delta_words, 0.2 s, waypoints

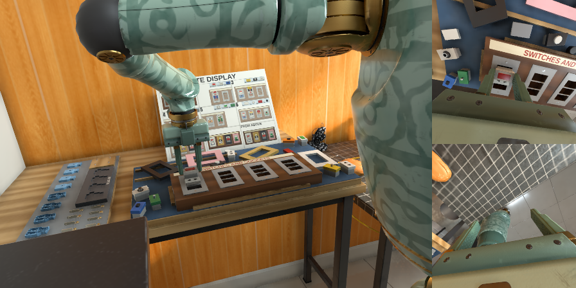R 693 294 825, 0 100 0, 99 0 -12, 110. L -96 321 713, 0 100 0, 97 0 23, 38. Base. Camera 408, -3 34 94, 100 8 0

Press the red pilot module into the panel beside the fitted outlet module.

R right 1 down 1 L right 1 down 11 tipaway 0 close 11 B500500500
